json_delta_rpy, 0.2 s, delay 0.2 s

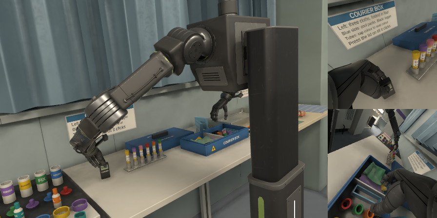R 353 -326 132, 1 4 -100, 23 97 4, 56, tips 13 5 105, 18 73 106, 3 73 105, -11 74 102, -23 75 92. L 492 340 65, -10 -37 -92, -96 28 -1, 15, tips 13 -25 104, 18 -53 106, 3 -53 105, -10 -52 102, -23 -53 92. Base. Camera -464 762 473, 76 -63 -19, -65 -75 -10

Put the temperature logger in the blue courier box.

{"right": {"grip": 0.70}, "left": {"position": {"x": 0.7, "y": 0.7, "z": -0.7}, "grip": 0.00, "thumb": {"thumb_x": 0.4, "thumb_y": -8.0, "thumb_z": -2.9}, "index": {"index_x": -0.4, "index_y": 3.1, "index_z": -0.9}, "middle": {"middle_x": 0.0, "middle_y": -1.0, "middle_z": -0.2}, "ring": {"ring_x": 0.0, "ring_y": 1.1, "ring_z": 0.1}, "little": {"little_x": 0.0, "little_y": 1.0, "little_z": 0.0}}}
